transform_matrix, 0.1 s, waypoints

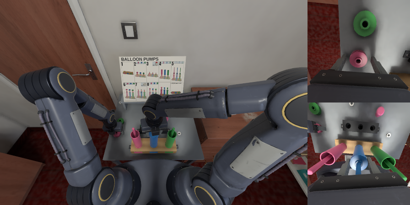R 274 -1 218, 0 1 -100, 17 -99 -1, 51. L 364 256 15, 0 1 -100, -1 -100 -1, 76. Base. Camera 48 0 744, 63 0 -78, 0 -100 0
right matrix: 0.985 0.172 -0.003 0.274 0.172 -0.985 0.006 -0.001 -0.002 -0.007 -1.000 0.218; gripper: 0.051
left matrix: 1.000 -0.005 0.001 0.364 -0.005 -1.000 0.005 0.256 0.001 -0.005 -1.000 0.015; gripper: 0.076
base: 0.000 0.000 0.000

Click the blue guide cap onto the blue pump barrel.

right matrix: 0.983 0.181 0.003 0.274 0.181 -0.983 0.000 -0.002 0.003 0.001 -1.000 0.208; gripper: 0.041
left matrix: 1.000 0.008 0.002 0.364 0.008 -1.000 0.001 0.256 0.002 -0.001 -1.000 0.015
base: 0.001 0.000 0.000
